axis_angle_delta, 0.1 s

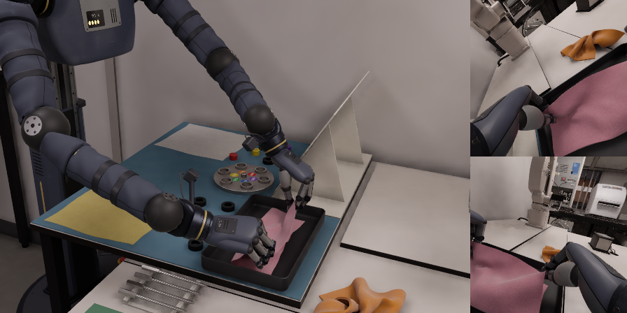R 709 -157 60, 26 56 -79, 89 17 42, 0, tips 13 44 125, 22 52 126, 4 51 126, -13 47 122, -28 49 109. L 665 49 47, 1 -7 -100, -98 -18 0, 0, tips 17 -42 126, 23 -53 126, 4 -49 127, -13 -47 121, -27 -49 110. Base. Camera 1152 -938 670, -50 76 -41, 83 56 2

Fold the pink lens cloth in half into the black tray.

right thumb: 0.3 1.5 -0.5; index: -0.2 -0.9 -0.3; middle: 0.0 -0.4 -0.2; ring: 0.0 0.0 0.0; little: 0.0 0.0 0.0
left thumb: -0.1 -1.5 -0.5; index: -0.2 1.0 -0.3; middle: 0.0 0.5 -0.3; ring: 0.0 0.0 0.0; little: 0.0 0.0 0.0
base: 0.0 0.0 0.0
